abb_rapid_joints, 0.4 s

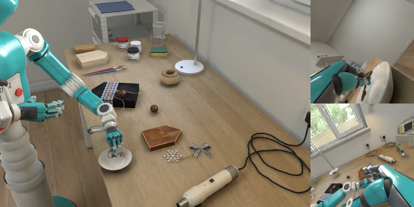R joints 40 54 -13 118 -75 59 -120, 333 -87 280, -25 93 -26, 96 22 -14, 63, tips 10 -8 81, 14 69 82, 3 70 83, -8 70 80, -19 69 68. L joints 33 18 -32 70 -80 27 104, 448 20 37, 44 -49 -75, -50 56 -66, 0, tips 10 -28 83, 15 -32 83, 5 -36 84, -6 -27 41, -14 -26 37. Torso joints 302. Camera 853 -563 708, -33 76 -56, 92 40 -1
T_ROB_R: MoveAbsJ [40.4,53.8,-13.0,118.5,-74.9,59.1,-120.1], vmax, fine, tool0;
T_ROB_R: g_MoveTo 63.4;
T_ROB_R: Set_thumb [9.8,-7.6,81.3];
T_ROB_R: Set_index [13.9,69.4,82.1];
T_ROB_R: Set_middle [2.6,69.8,82.7];
T_ROB_R: Set_ring [-8.3,70.1,80.3];
T_ROB_R: Set_little [-18.6,68.6,67.6];
T_ROB_L: MoveAbsJ [33.1,17.5,-31.5,70.2,-80.2,27.4,104.1], vmax, fine, tool0;
T_ROB_L: g_MoveTo 0.0;
T_ROB_L: Set_thumb [9.6,-28.3,82.9];
T_ROB_L: Set_index [15.5,-31.9,82.6];
T_ROB_L: Set_middle [5.3,-35.6,84.1];
T_ROB_L: Set_ring [-6.3,-27.1,40.8];
T_ROB_L: Set_little [-14.3,-26.1,36.8];
Set_torso [301.9];

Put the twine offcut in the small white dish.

T_ROB_L: MoveAbsJ [32.8,16.3,-30.4,68.1,-78.7,28.3,100.8], vmax, fine, tool0;
T_ROB_L: g_MoveTo 30.4;
T_ROB_L: Set_thumb [10.1,-10.9,82.0];
T_ROB_L: Set_index [16.1,-53.4,82.7];
T_ROB_L: Set_middle [3.9,-50.7,82.8];
T_ROB_L: Set_ring [-6.3,-26.1,43.2];
T_ROB_L: Set_little [-14.4,-26.1,39.1];
